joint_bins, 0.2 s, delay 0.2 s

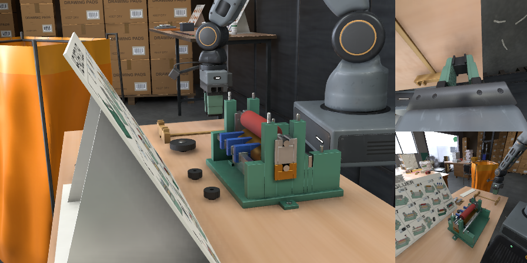R joints 24 22 128 1 30 -32, 382 -143 42, 0 1 -100, 12 -99 -1, 24. Torso joints 462. Base. Camera 490 1069 297, -5 -97 -25, -100 6 -3

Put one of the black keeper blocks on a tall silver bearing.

101 107 137 129 138 153 36 128 128 128 128
